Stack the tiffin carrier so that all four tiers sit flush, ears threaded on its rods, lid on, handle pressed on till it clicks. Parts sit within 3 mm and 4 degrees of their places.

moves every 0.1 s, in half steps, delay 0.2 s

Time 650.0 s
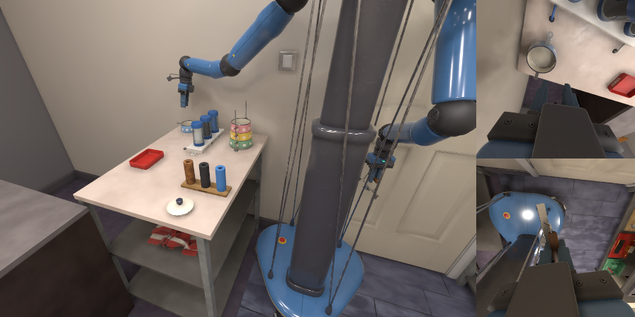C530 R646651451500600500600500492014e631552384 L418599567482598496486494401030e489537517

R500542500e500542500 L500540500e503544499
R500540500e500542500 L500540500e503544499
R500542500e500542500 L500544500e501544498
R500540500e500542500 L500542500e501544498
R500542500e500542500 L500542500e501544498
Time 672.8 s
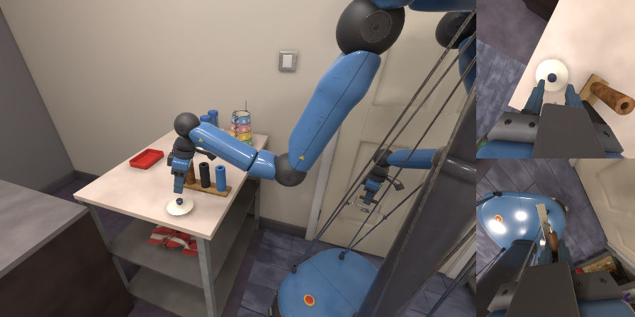C530 R642672442500600500570500571014e685574388 L445619401476597501504500600042e533587382

L499508497
hold
hold
hold
L496526501
L492552499
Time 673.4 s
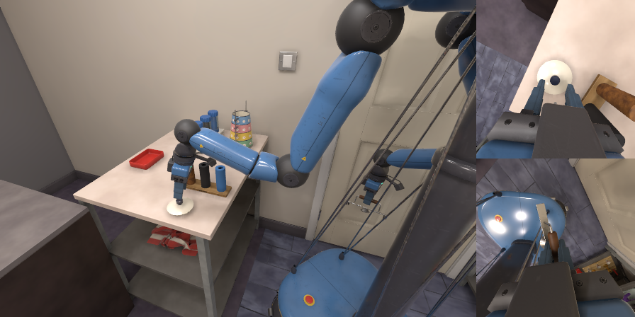C530 R642672442500600500570500571014e685574388 L445621401476597501504500600042e533587382

L490554499
L492542499
L494524500
L498510499
L500502500
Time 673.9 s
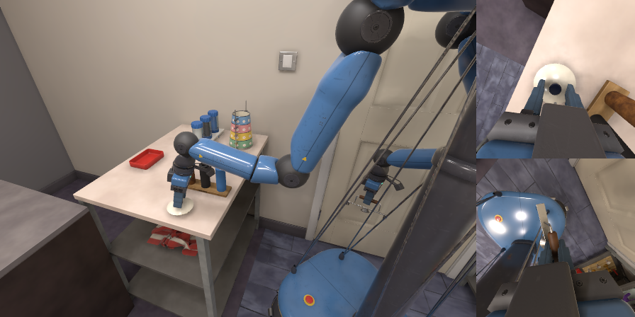C530 R642672442500600500570500571014e685574388 L443633401477597501504500600042e534587382

L500502500
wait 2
L500502500500500500460
L500502500500500500460
L500502500500500500460
hold
L500502500500500500467
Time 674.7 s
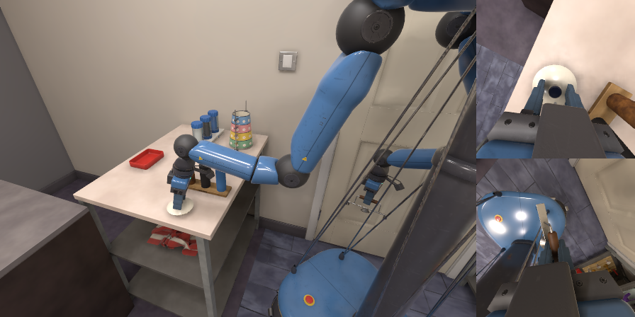C530 R642672442500600500570500571014e685574388 L443633401476597501504500600040e534587382

hold
L499488502
L497458508
L490424518501502503500
L487406531501504503500
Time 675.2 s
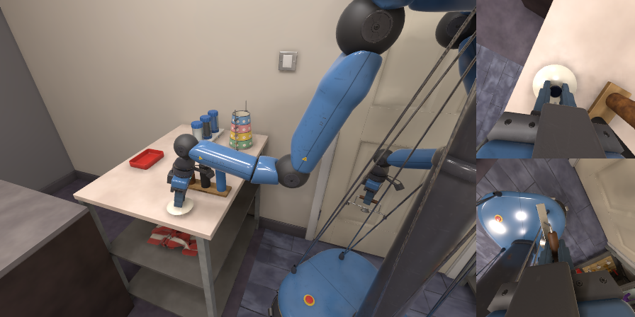C530 R642672443500600500570500571014e685574388 L443631401476597501504500600022e533587382

L485402543501506504500
L486406552501508504500
L489412562501508503500
L494420572503510503500
L501430583502512505500
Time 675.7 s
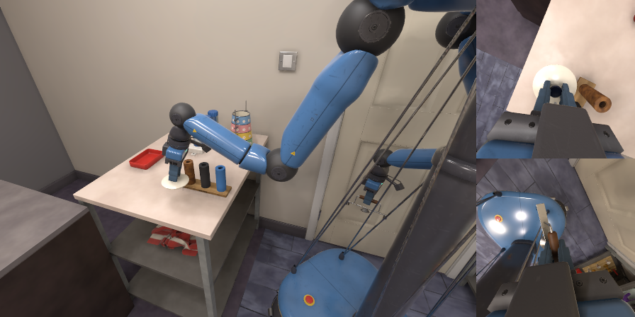C530 R642672442500600500570500571014e685574388 L439606412473596503510499600022e523582388

L508442592502512505500
L513452596502512505500
L518460600502514505500
L522466601502516505500
L526470602503516503500
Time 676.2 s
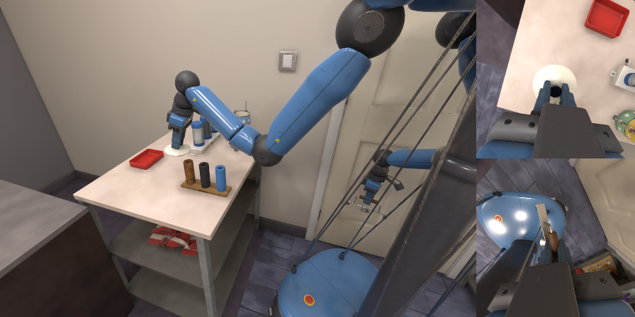C530 R642672443500600500570500571014e685574388 L441589437469595508521498598022e517577400

L530472602502516501500
L535474601502516501500
L537476600500516500500
L540476599501516498500
L543478595501514498500
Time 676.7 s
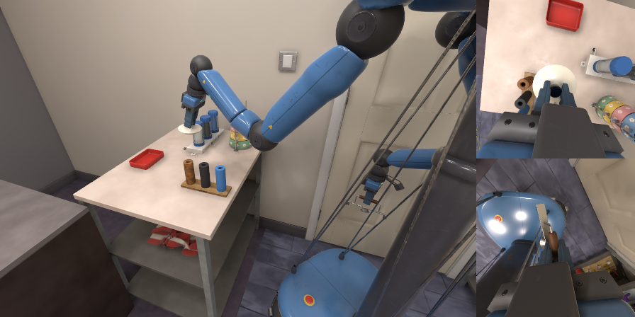C530 R642672443500600500570500571014e685574388 L449582465469594514535498594022e517570415

L546478594499512497500
L548480595499510497500
L552480594499508497500
L555482593499504496500
L555484591499500496500
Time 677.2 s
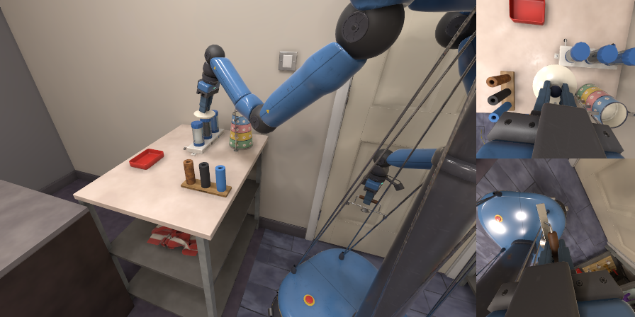C530 R642672443500600500570500571014e685574388 L461576492473595516546498589022e519561430

L558486588499498496500
L562488585499494496500
L566494578499492496500
L571502569499490497500
L576514550499490497500
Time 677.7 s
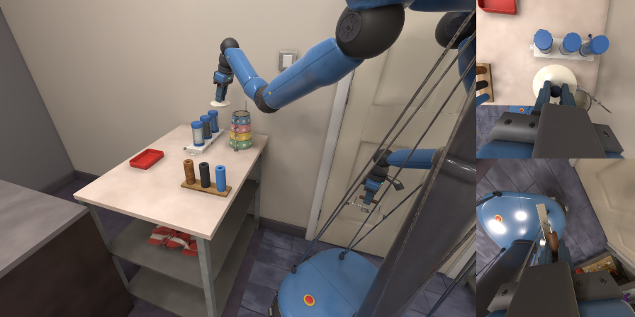C530 R642672443500600500570500571014e685574388 L478572517477596514544498590022e525548445

L575528528497492497500
L562536511496494499500
L542534500
L525524496500498500500
L512514496
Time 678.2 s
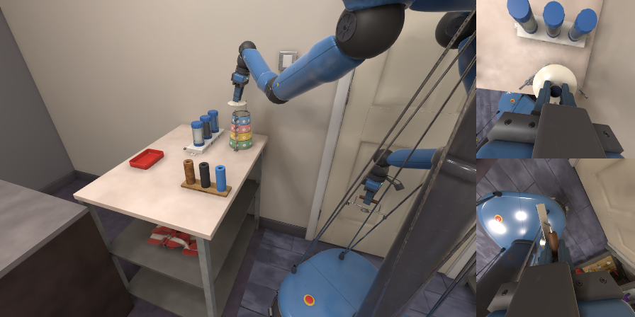C530 R642672443500600500570500571014e685574388 L497579526478597510537499593022e535548449

L504506499
hold
hold
L501498498
hold
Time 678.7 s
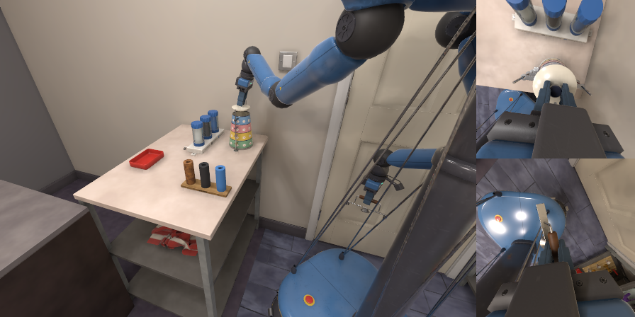C530 R642672443500600500570500571014e685574388 L499582526477597509536499593022e536550448

hold
L501510498498500499500
L501518498
L501522498
L501522498
L500518500
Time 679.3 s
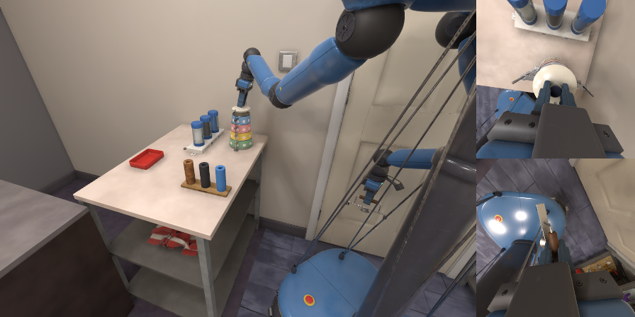C530 R642672443500600500570500571014e685574388 L499585525478597509536500593022e536551447

L500514500
L500512500
L500512500
L500510500
hold
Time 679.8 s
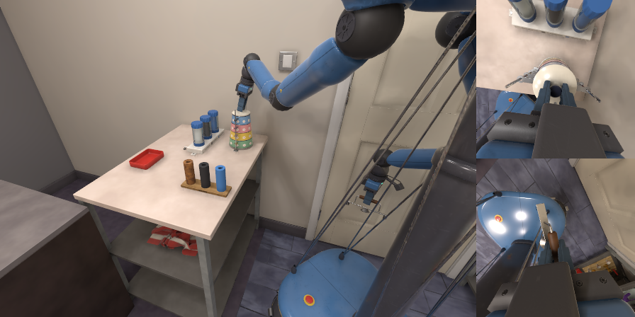C530 R642672443500600500570500571014e685574388 L499590525478597509536500593022e536552447

L501504498
L501498498
hold
L500498500
hold
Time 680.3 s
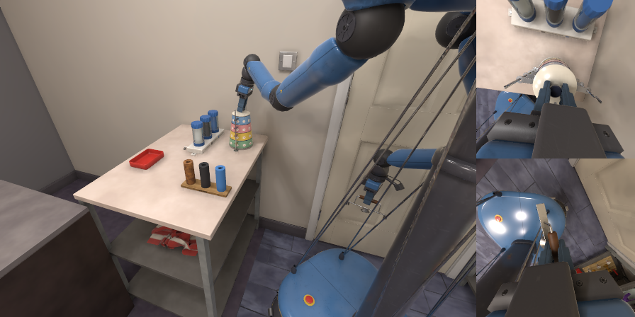C530 R642672443500600500570500571014e685574388 L499590525478597509536500593022e536552446

hold
L500498500500500500519
hold
hold
hold
hold
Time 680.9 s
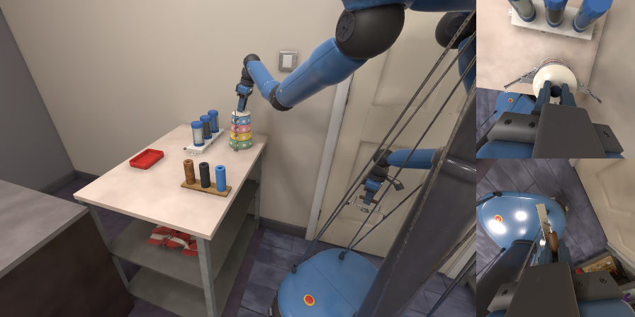C530 R642672443500600500570500571014e685574388 L499590525478597509536500593024e536552447

hold
L500488500
L498464499
R487490508500496500500 L501454496
R465470522503486499500 L506464494500504500500
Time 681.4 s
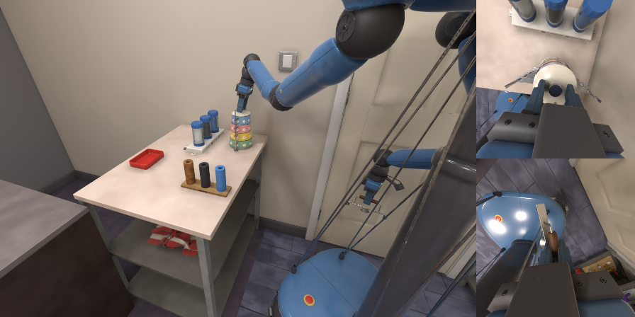C530 R642672443500600500570500571014e685574388 L499588525478597509536500593041e536551447

R445454536505478498500 L516484484502512501500
R431444546505474498500 L527502471504520499500
R424440548505470498500 L538518456506526500500
R422438547505470498500 L547528442506532500500
R422438547504472499500 L551538431504532499500
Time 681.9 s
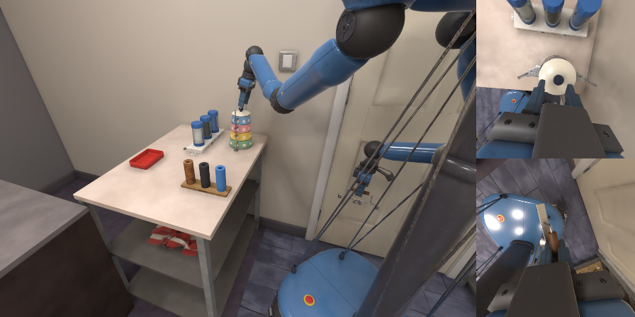C530 R629661451501600503557496582014e687580403 L504582521479597514546497589041e539560441

R424438548504470499500 L551546427503528499500
R424440548507470498500 L546556423499522497500
R424440550506470500500 L541562423497514497500
R424438550506470500500 L536564421495508496500
R422438549506472500500 L532566420493502495500
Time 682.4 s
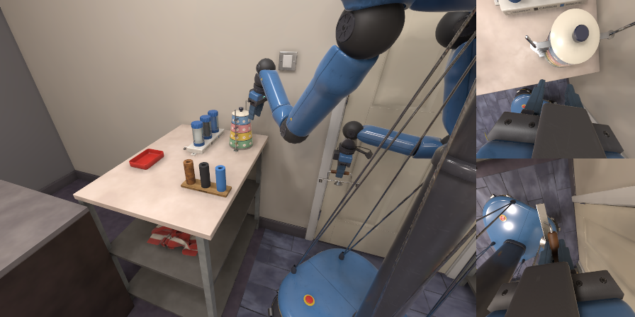C530 R608645464501600509531491595014e672588417 L517595501484596521567495574041e546579419

R422438547508472501500 L529566421491498495500
R424438548508470501500 L530566419491494495500
R424438548508470503500 L528564419491494497500
R422438547508470503500 L526562418491494495500
R422436547508470503500 L525562416491496495500
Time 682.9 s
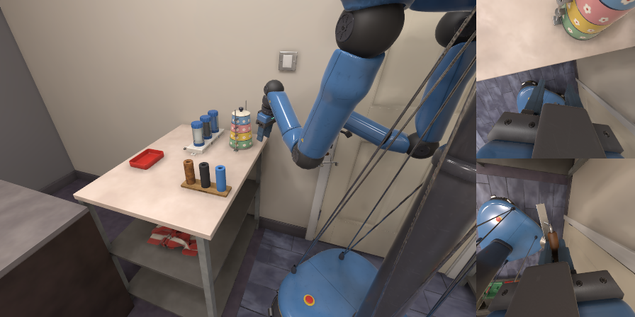C530 R586627478497599515503485599014e652591430 L526613479488598515567497574041e553588397

R422436547507470505500 L525562416493500495500
R422436547509468505500 L525560416493504495500
R423434545509466505500 L525560416493510495500
R425434544507466505500 L527560416495514496500
R428438543504464506500 L525560416495518496500
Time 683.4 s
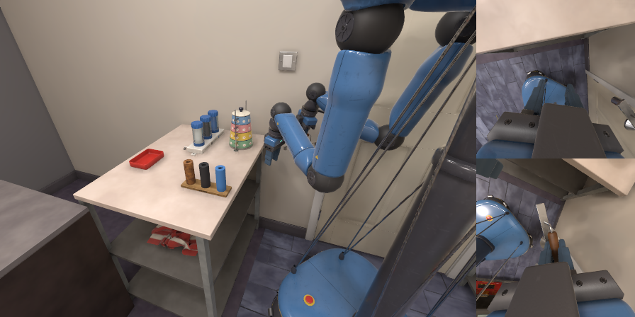C530 R564610491488597520474477594014e631587443 L533630455492599508567499574041e560591374

R432440538504464506500 L525560416495520496500
R435442535504464506500 L525558416495518496500
R438444533502464505500 L525558416497516497500
R440446532501464504500 L525560416497516497500
R438448532501462504500 L525560416496514499500
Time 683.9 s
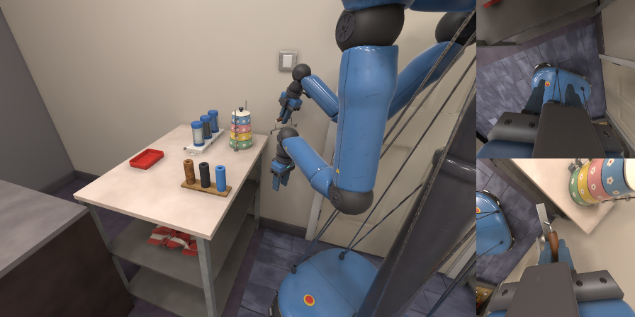C530 R545593502477596518445472578014e614578456 L540647432497600504579500562041e567587351

R436448531502462505500 L522560417496512499500
R431446533502464505500 L522558417496510499500
R426446536501466503500 L525558416496508499500
R419448540501468503500 L522554423
R412452541502472505500 L518544436499502497500
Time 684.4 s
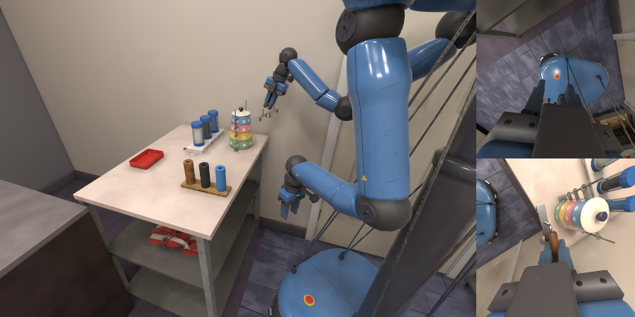C530 R527579511469595509422469554014e599563468 L547664409499600501585500552041e574580335

R412460541504480508500 L513530458499502497500
R414466540504486508500 L507512481
R431478533504490506500
R455490520
R473500510
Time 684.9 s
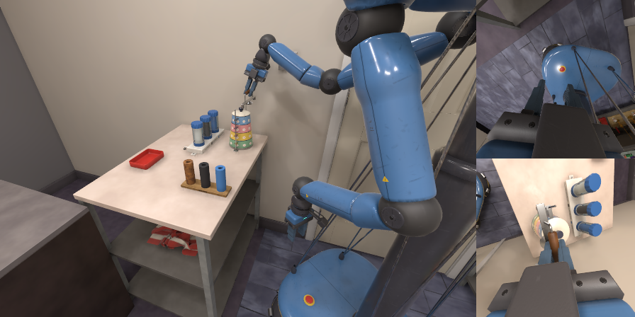C530 R503567523463593503413465535014e585538477 L550672396500600500586500550041e578577331

R485502506501500503500
hold
L500500500
hold
hold
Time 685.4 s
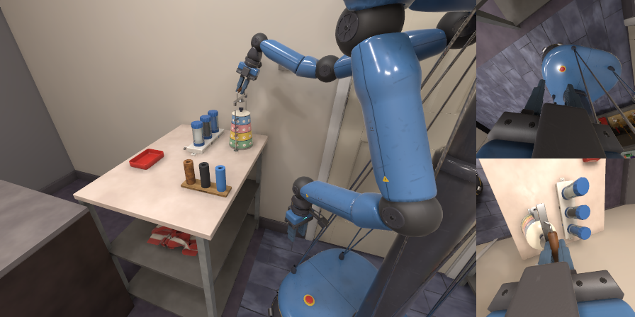C530 R498567525462592504413463534014e583534478 L550672396500600500586500550041e578577331

hold
R498504499
R498508499
R500510500
R501510498
R501510498
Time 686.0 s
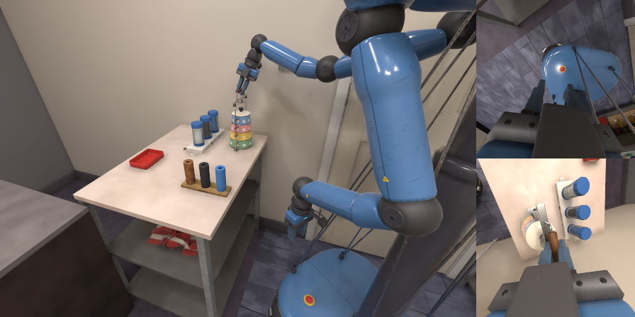C530 R498569525462592504413463534014e583534478 L550672396500600500586500550041e578577331

R500510500
R500510500
R500510500
R500510500
R500510500
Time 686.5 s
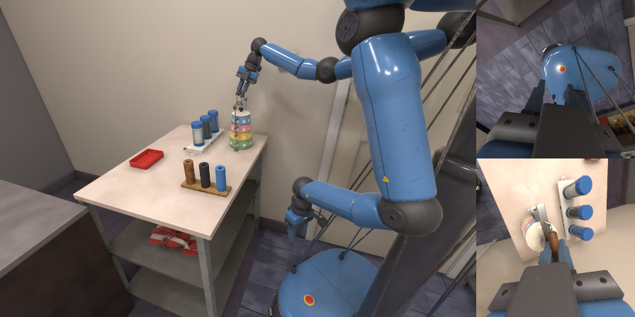C530 R497572525462592504413463534014e584535478 L550672396500600500586500550041e578577331

R500514500
R500512500
R500510500
R500510500
R500510500499500497500
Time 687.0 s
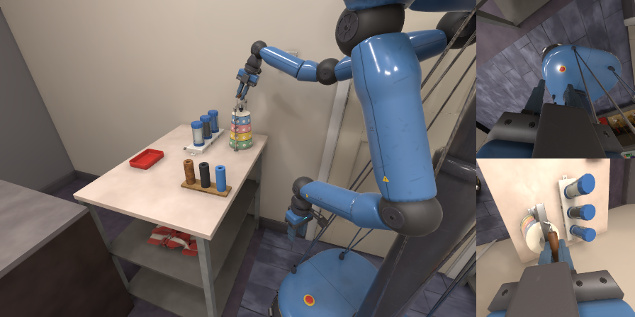C530 R498575525461592504414462534014e584537478 L550672396500600500586500550041e578577331

hold
hold
R500510500
R500514500
R500520500
R500524500
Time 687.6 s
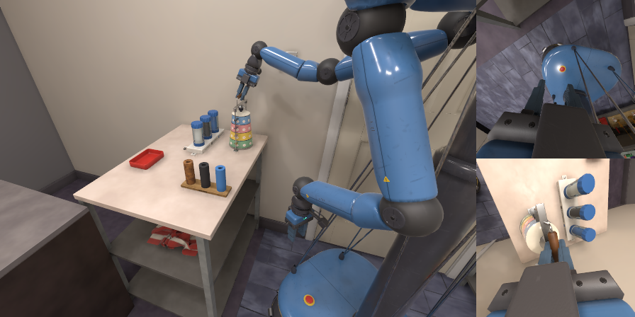C530 R498575525461592504414462534014e584537478 L550672396500600500586500550041e578577331

R500528500
R500534500
R500538500
R500544500
R500548500
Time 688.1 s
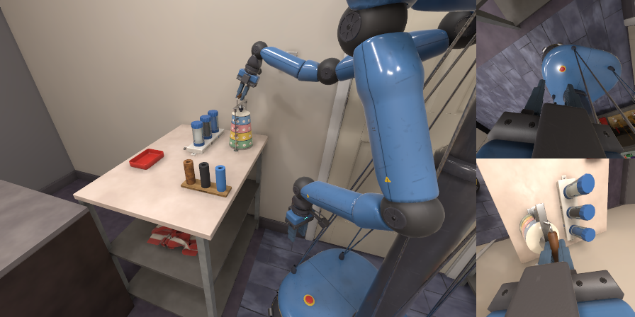C530 R498575525460592505414461533014e584537478 L550672396500600500586500550041e578577331

R501554498
R501556498
R501560498
R501564498
R503570499
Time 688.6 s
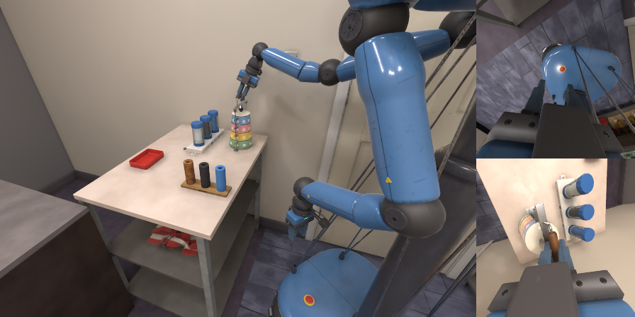C530 R497576525459591506415460533014e585538477 L551672396500600500586500550041e578577331

R503572499
R491508507498500499500
hold
hold
hold
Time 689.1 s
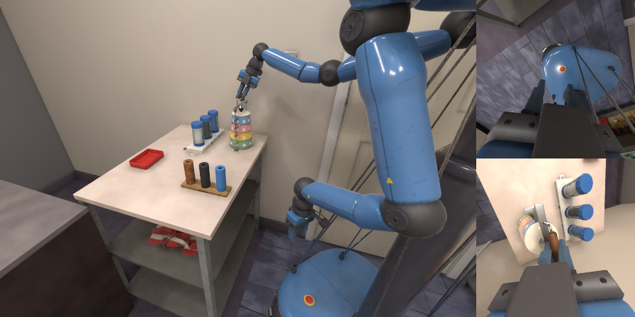C530 R497575525458591506415459533014e585538477 L550672396500600500586500550041e578577331

R503512499
hold
hold
R499508504
R499506502
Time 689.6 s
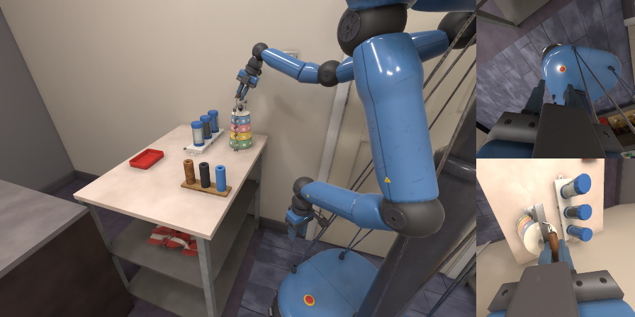C530 R497575526458590506415458533014e585538477 L550672396500600500586500550041e578577331

R500504500
R500504500
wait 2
R500504500499500497540
R500504500499500497540
R500504500499500497540 L500502500
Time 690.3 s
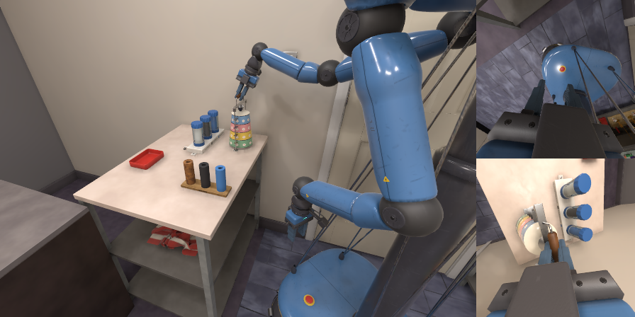C530 R496575526458591506415459533014e585538477 L550672396500600500586500550041e578577331

R499502502501500498540
R500500500500500500540
R501498498500500500530
hold
R500500500
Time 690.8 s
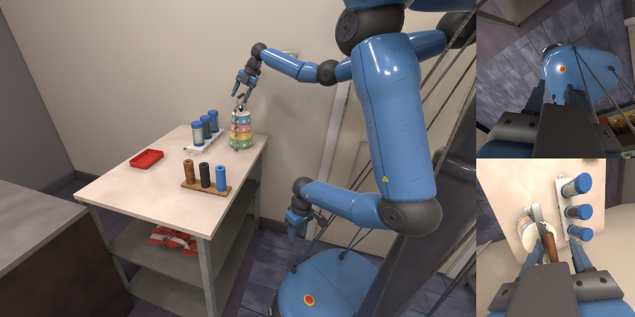C530 R496576526459591506415459533069e585538477 L550672396500600500586500550041e578577331

hold
hold
R504484499
R511456499
R512440496
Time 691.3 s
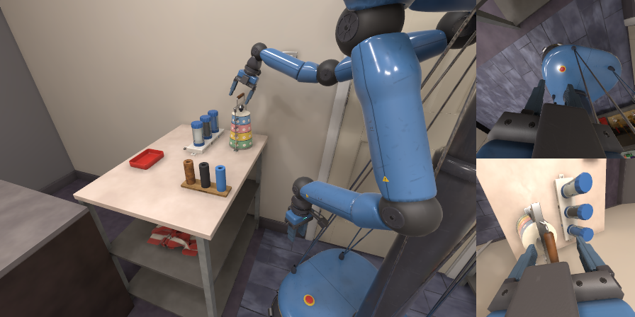C530 R497575526459591506415460533080e585538477 L550673396500600500586500550041e578577331

R512442489
R507448475
R501454454
R498454432
R497450418
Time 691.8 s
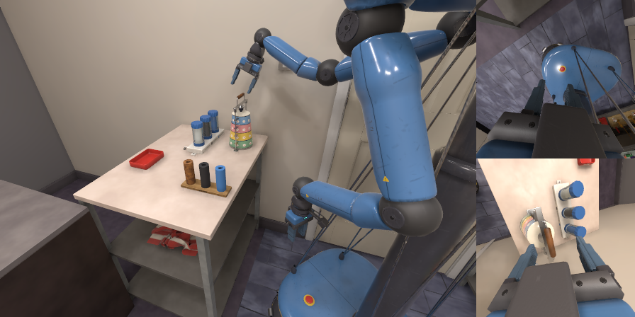C530 R499559520459591506415459533080e584538476 L550672396500600500586500550041e578577331

R497454423
R498466440
R499478460
R499488478
R499494491
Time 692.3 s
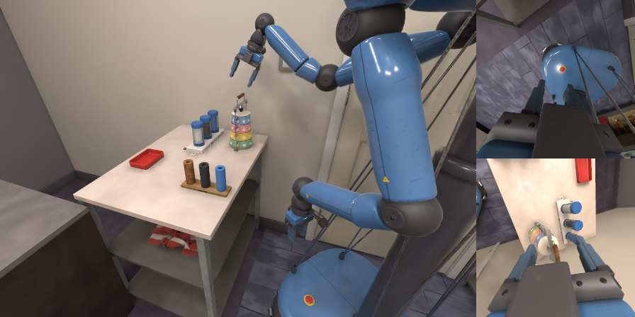C530 R498549502459591506415459533080e581541468 L550672396500600500586500550041e578577331

hold
hold
hold
hold
hold
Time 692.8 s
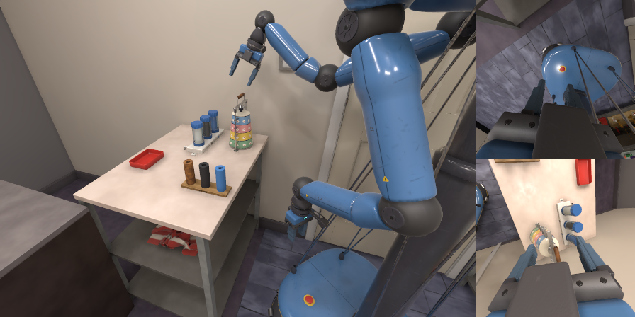C530 R498548501459591506415460533080e580540467 L550673396500600500586500550041e578577331

hold
hold
hold
hold
hold
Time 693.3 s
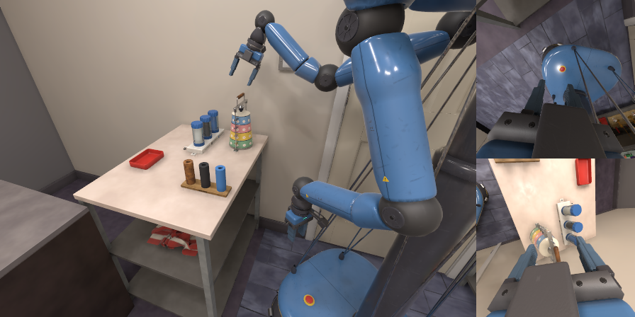C530 R498548501459591506415460533080e580540467 L550673396500600500586500550041e578577331

done
